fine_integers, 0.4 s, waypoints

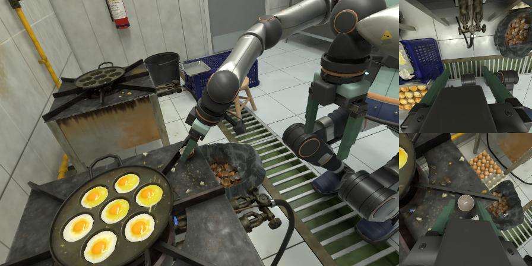R 639 -55 579, 38 -32 -87, -64 -77 0, 52. L 393 152 671, 0 0 -100, 0 -100 0, 80. Camera 715 425 987, -19 -78 -59, -94 32 -13
63944,-5548,57937,27056,-9711,7231,5200,39277,15180,67065,31415,6,2,8000

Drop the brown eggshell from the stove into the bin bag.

64229,-5735,57427,27073,-9703,7281,4600,39274,15188,67070,31412,3,8,8000
